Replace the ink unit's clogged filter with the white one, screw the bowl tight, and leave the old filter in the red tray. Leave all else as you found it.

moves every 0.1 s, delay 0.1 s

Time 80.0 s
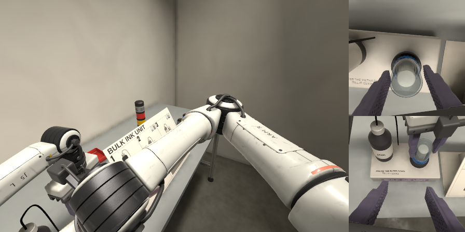C526 R453596298458586530559500581070e527542337 L430621327500600500505500600062e416558254

L500500500500480500500
hold
hold
L500500500500501500460
L500500500500500500460
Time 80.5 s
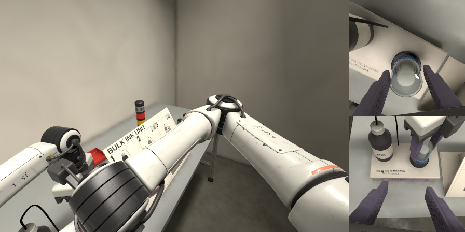C526 R453596298458586530559500581070e527542337 L430621327501600500488500599062e416558254

L500500500500500500460
hold
L500500501501500501460
L500500501501500501490
L500500501500513500490
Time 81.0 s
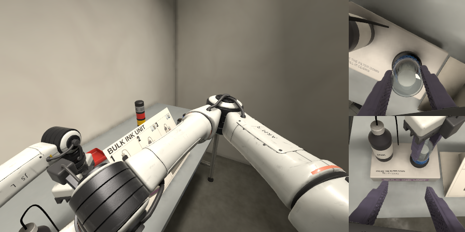C526 R453596298458586530559500581070e527542337 L430621327500600500487500599052e415559253

L500500501501535500490e500501501
L500500501501549500500
L500500501501554500500
L500500501501555500500
L500500501501554500500
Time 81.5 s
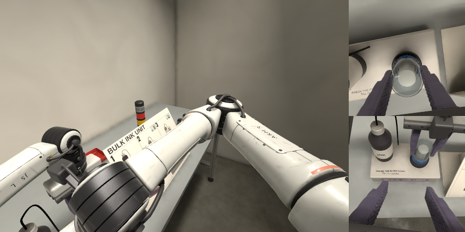C526 R453596298458586530559500581070e527542337 L430622327500600499568500574052e415558254

L500500501501554500500
L500500502500555500500
L500500502500555499500
L501500502500555499500
L501500501500554499500
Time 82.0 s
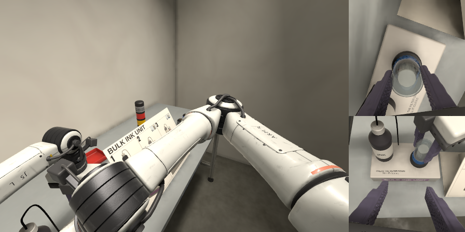C526 R453596298458586530559500581070e527542337 L430622327500600500598500479052e415556254

L501500501500554499500
L501500501500555499500
L501500501500555499500
L501500501500554499500
L501500501500554499500
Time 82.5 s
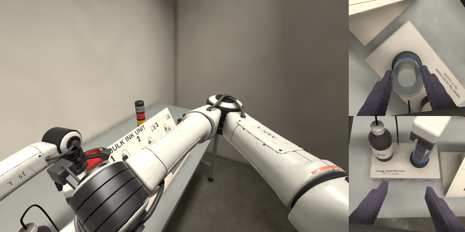C526 R453596298458586530559500581070e527542337 L430622327499600500531500405052e414554254

L501500501500555500500
L501500501500555500500
R500500500 L501500501500555500500
L501500501500554500500e502503502
L501500501500554500500
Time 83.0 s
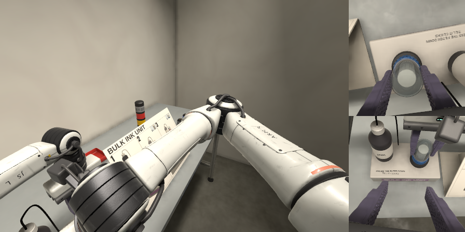C526 R453596298458586530559500581070e527542337 L430622327500600500433500425052e414554253

L501500501500555500500
L501500501500542500500
L501500501500520500500
hold
hold
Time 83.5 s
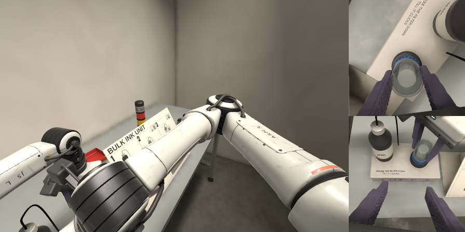C526 R453596298458586530559500581070e527542337 L430622327500600500403500476052e414553254

L501500501500500500514
L501500501500500500510
hold
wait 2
L500500499
L499500499500496500500
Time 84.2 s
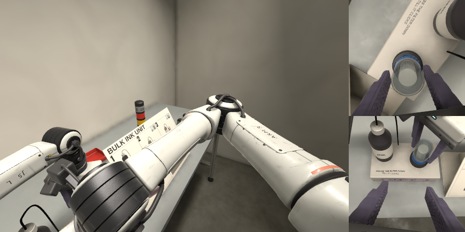C526 R453596298458586530559500581070e527542337 L430622327500600500403500476062e414553253

L499500499500476500500
L500500500499456500500
L500500500499447500500
L500500500500446500500
L500500500500446500500
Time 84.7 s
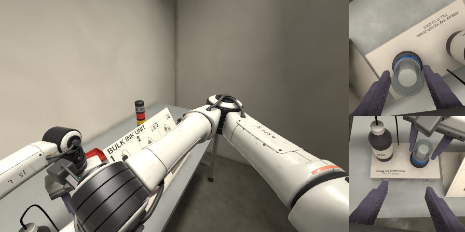C526 R453596298458586530559500581070e527542337 L430622327500600500438500421062e414554254

L500500500500445500500
L500500500500445500500
L500500500500446500500
L500500500500446500500
L501500500500446500500
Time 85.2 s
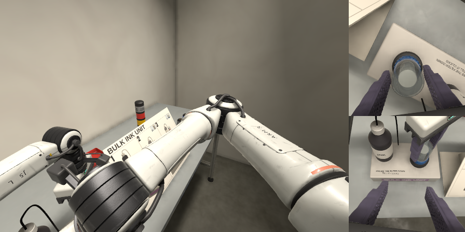C526 R453596298458586530559500581070e527542337 L430622327500600500537500407062e415554254

L501500500500446500500
L500500500500446500500
L500500500500445500500e501506500
L500500500500445500500
L500501500500446500500
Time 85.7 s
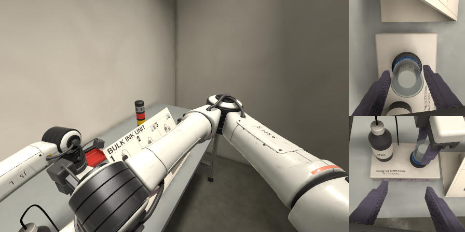C526 R453596298458586530559500581070e527542337 L430622327501600499599499486062e415556254

L499500500500446501500
L500500500500446501500
L501500500500446500500
L500500500500445500500
L499500500500445500500
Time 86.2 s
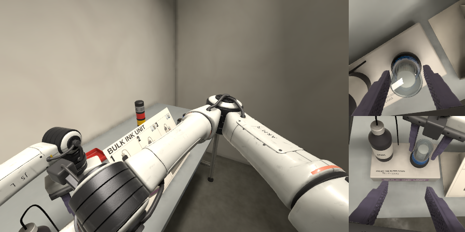C526 R453596298458586530559500581070e527542337 L430622327500600500563500578062e415558253

L500500500500446500500
L500500500500450500500
L500500500500469500500
L500500500500489500500
hold
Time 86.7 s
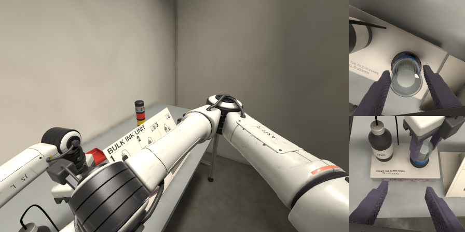C526 R453596298458586530559500581070e527542337 L430622327500600500488500599062e415559253

L500500500500501500460
L500500500500501500460
L500500500500500500460
hold
hold
hold
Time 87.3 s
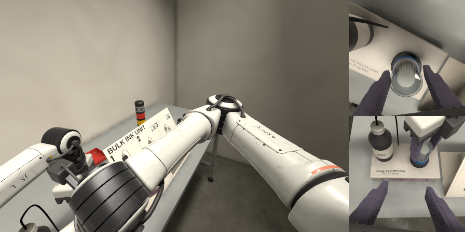C526 R453596298458586530559500581070e527542337 L430622327500600500487500599062e415559253

L500500500500500500460
L500500501500500500490
L500500501500504500490
L500500501500523500490
L500500501500544500500
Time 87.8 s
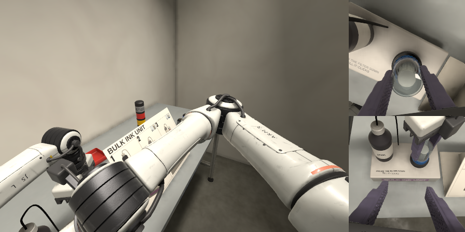C526 R453596298458586530559500581070e527542337 L430622327500600500495500600051e415558254

L500500501500553500500
L500500501500555500500e500499499
L500500501500555500500
L500500501500555500500
L500500501500555500500
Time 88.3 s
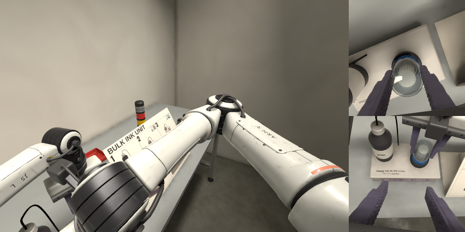C526 R453596298458586530559500581070e527542337 L430622327500600500581500559051e415557254

L500500501500555500500
L500500502500555500500
L501500502500555500500
L501500502500555500500
L501500501500556500500
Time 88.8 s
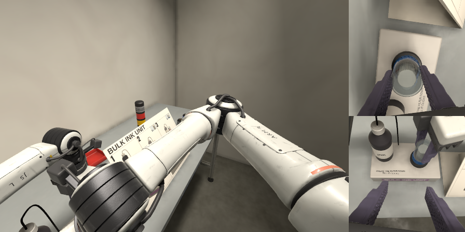C526 R453596298458586530559500581070e527542337 L430622327500600500592500460051e415555254

L501500501500556500500
L501500501500555500500
L501500501500555500500
L501500501500555500500
L501500501500555500500
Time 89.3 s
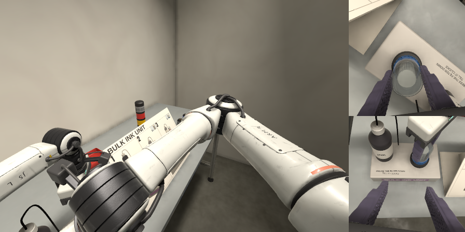C526 R453596298458586530559500581070e527542337 L430622327500600500511500401051e414554254

L501500501500555500500
L501500501500556500500
L501500501500556500500e501502500
L501500501500555500500
L501500501500551500500
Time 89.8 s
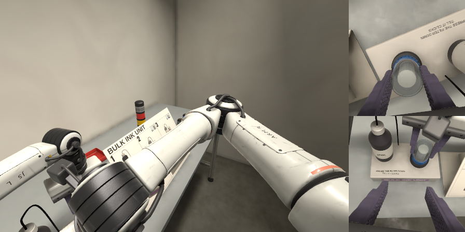C526 R453596298458586530559500581070e527542337 L430623327500600500420500441051e414554254

L501500501500532500500
hold
L501500501500502500500
hold
L501500501500501500514
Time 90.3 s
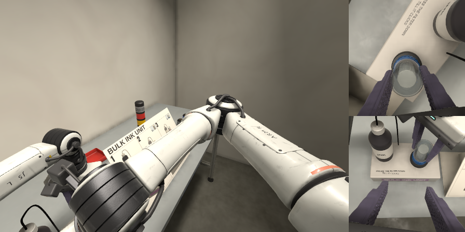C526 R453596298458586530559500581070e527542337 L430623327500600500403500475051e414554254

L501500501500500500511
L501500501500500500500
hold
hold
hold
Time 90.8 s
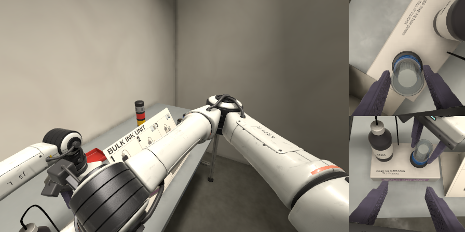C526 R453596298458586530559500581070e527542337 L430623327500600500403500476062e414554254

L499500499500496500500
L500500499500477500500
L500500500500456500500
L500500500500447500500
L500500500500446500500
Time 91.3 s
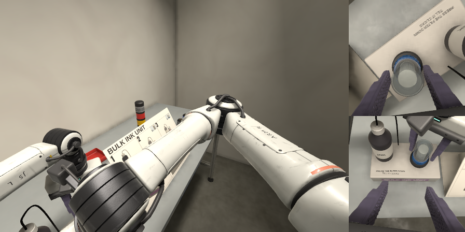C526 R453596298458586530559500581070e527542337 L430623327500600500431500428062e414554254

L500500500500446500500
L500500500500446500500
L500500500500446500500
L500500500500445500500
L500500500500445500500
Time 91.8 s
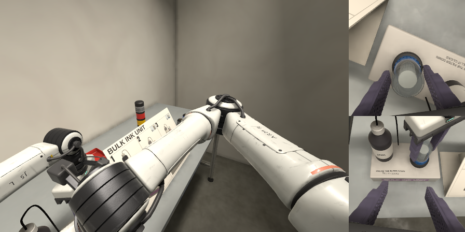C526 R453596298458586530559500581070e527542337 L430623327499600500527500404062e415554254

L500500500500446500500
L500500500500446500500
L500500500501446500500e499507499
L500500500501446500500
L500501500500446500500
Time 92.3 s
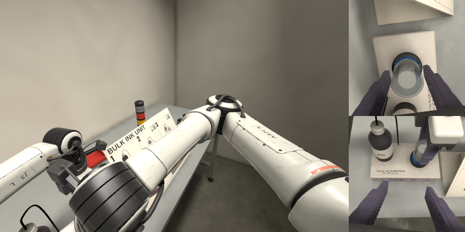C526 R453596298458586530559500581070e527542337 L430622327500600500597500475062e415556253

L500500500500445500500
L501500500500445500500
L500500500500446500500
L500500500500446500500
L500500500500446500500
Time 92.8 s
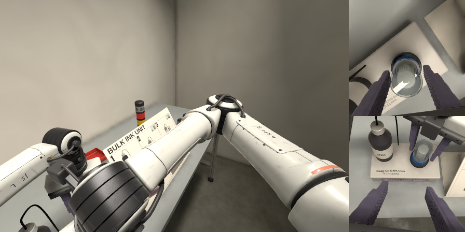C526 R453596298458586530559500581070e527542337 L430622327500600500570500571062e415558254

L500500500500446500500
L500500500500445500500
L500500500500449500500
L500500500500469500500
L500500500500490500500
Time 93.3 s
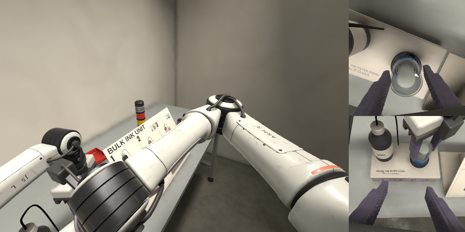C526 R453596298458586530559500581070e527542337 L430622327500600500489500599062e415559253

hold
L500500500500500500460
L500500500500500500460
L500500500500500500460
hold
L500500500500500500460
L500500501500500500490
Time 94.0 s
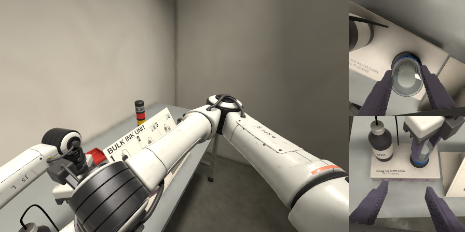C526 R453596298458586530559500581070e527542337 L430622327500600500487500599052e415559253

L500500501500504500490
L500500501500523500490
L500500501500544500500
L500500501500553500500
L500500501500555500500
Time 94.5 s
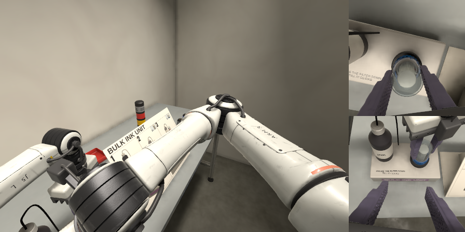C526 R453596298458586530559500581070e527542337 L430622327500600500531500595051e415558254

L500500501500555500500
L500500501500555500500
L500500501500556500500e501500500
L500500502500556500500
L500500502500555500500
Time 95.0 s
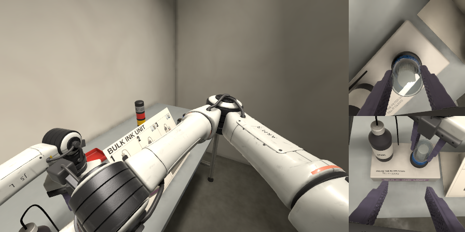C526 R453596298458586530559500581070e527542337 L430623327500600500598500520051e415557254

L501500502500555500500
L501500502500555500500
L501500502500555500500
L501500502500555500500
L501500501500555500500
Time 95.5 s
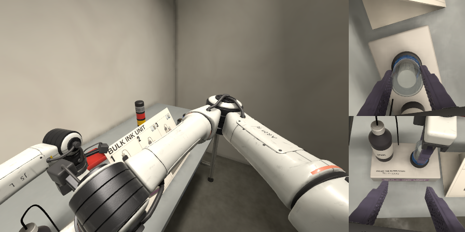C526 R453596298458586530559500581070e527542337 L430623327500600500567500426051e414555254

L501500501500556500500
L501500501500556500500
L501500501500555500500
L501500501500555500500
L501500501500555500500
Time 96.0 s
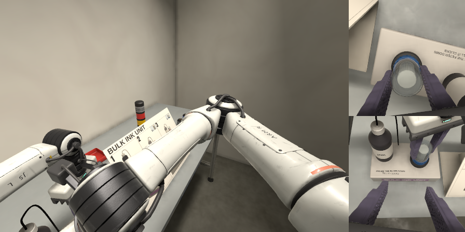C526 R453596298458586530559500581070e527542337 L430623327500600500470500405051e414554254

L501500501500555500500
L501500501500555500500
L501500501500552500500
L501500501500532500500
L501500501500512500500
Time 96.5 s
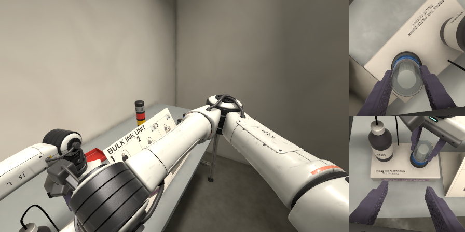C526 R453596298458586530559500581070e527542337 L430623327500600500404500471051e414553254

hold
hold
L501500500500510500500
L501500500500517500500
L501500501500513500500
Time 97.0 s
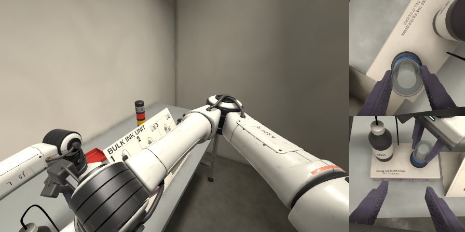C526 R453596298458586530559500581070e527542337 L430623327500600500401500483051e414553254

hold
L501500500
hold
L501500500500504500522
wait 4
L501500500500503500500
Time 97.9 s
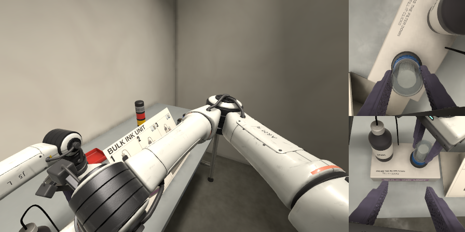C526 R453596298458586530559500581070e527542337 L430623327500600500401500488052e414553254

hold
hold
L499497500
L499482500
L499465499500500500510
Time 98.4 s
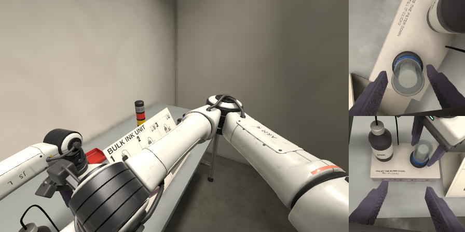C526 R453596298458586530559500581070e527542337 L430622327500600500400500491074e414551254

L500460493e492484497
L502463485
L504470475
L505475467
L506478464
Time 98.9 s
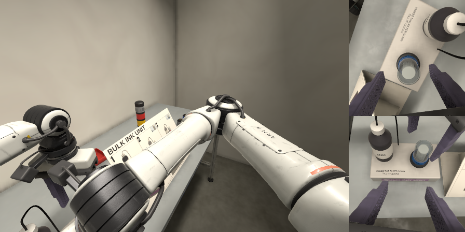C526 R453597298458586530559500581070e527542337 L431603319500600501400500491084e404544247

L506480466
L504488479
L501497493
L501501499
hold
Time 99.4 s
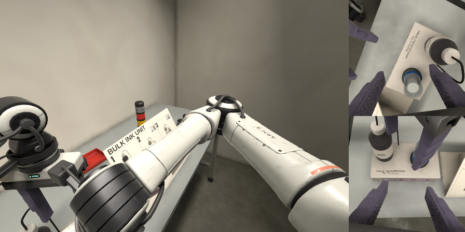C526 R453597298458586530559500581070e527542337 L433596307500600501400500491084e398542242

hold
hold
hold
hold
hold
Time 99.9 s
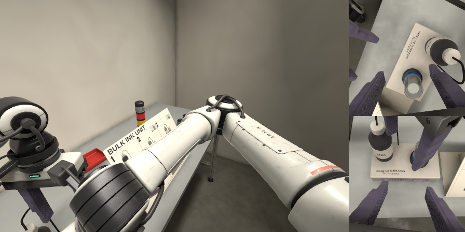C526 R453597298458586530559500581070e527542337 L433596307500600500400500491084e398542242

hold
hold
hold
hold
hold
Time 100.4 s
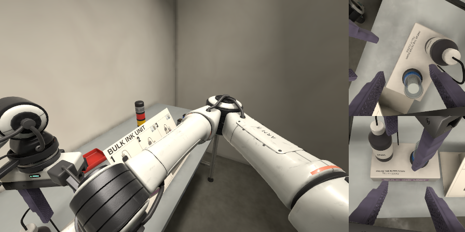C526 R453597298458586530559500581070e527542337 L433596307500600500400500491084e398543242

done
